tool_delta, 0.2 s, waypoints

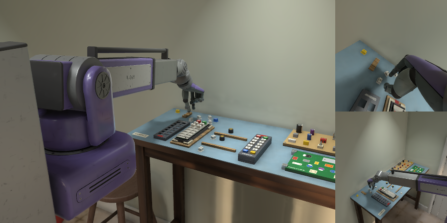R 89 496 1420, 3 100 0, 61 -1 79, 6, tips 15 30 122, 15 66 123, 6 36 87, -9 31 78, -18 32 70. Base. Camera 559, -1 34 94, 100 3 0

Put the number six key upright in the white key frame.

R504504521501502496501t500500500m500500500r500500500l500500501 B500500500
